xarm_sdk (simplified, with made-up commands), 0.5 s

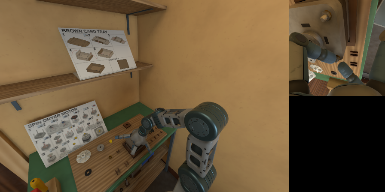R 445 38 99, 22 35 -91, -85 52 -1, 12, tips 0 -15 127, 124 0 138, 0 16 127, -124 0 139. Base. Camera 24 129 729, 80 -33 -50, -38 -93 0
arm.set_servo_cartesian([445.3, 37.6, 99.3, -179.6, 24.1, -121.3])
arm.set_gripper_position(62)
arm.move_thumb(0.0, -15.0, 127.3)
arm.move_index(123.8, 0.0, 138.3)
arm.move_middle(0.0, 15.6, 127.3)
arm.move_ring(-123.6, 0.0, 138.5)
base.move(0.0, 0.0, 0.0)

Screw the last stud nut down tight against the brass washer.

arm.set_servo_cartesian([446.6, 36.6, 97.9, -179.9, 24.1, -121.8])
arm.set_gripper_position(10)
arm.move_thumb(0.0, -10.0, 127.3)
arm.move_index(124.2, 0.0, 137.9)
arm.move_middle(0.0, 10.6, 127.3)
arm.move_ring(-124.2, 0.0, 138.5)
base.move(0.1, 0.0, 0.0)
